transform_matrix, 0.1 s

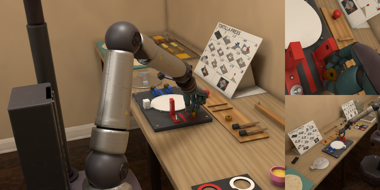R 466 402 51, -1 0 -100, 75 66 0, 20, tips 15 29 124, 24 63 125, 6 64 125, -10 43 56, -22 42 51. Base. Camera -12 -822 682, 20 90 -39, 97 -25 -7
matrix: -0.660 0.751 -0.007 0.466 0.751 0.660 0.004 0.402 0.008 -0.003 -1.000 0.051; gripper: 0.020; thumb: 0.015 0.029 0.124; index: 0.024 0.063 0.125; middle: 0.006 0.064 0.125; ring: -0.010 0.043 0.056; little: -0.022 0.042 0.051
base: 0.000 0.000 0.000

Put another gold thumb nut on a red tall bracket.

matrix: -0.637 0.771 -0.008 0.466 0.771 0.637 0.003 0.402 0.008 -0.004 -1.000 0.051; gripper: 0.005; thumb: 0.017 0.044 0.120; index: 0.022 0.057 0.123; middle: 0.006 0.055 0.122; ring: -0.010 0.042 0.056; little: -0.021 0.041 0.052
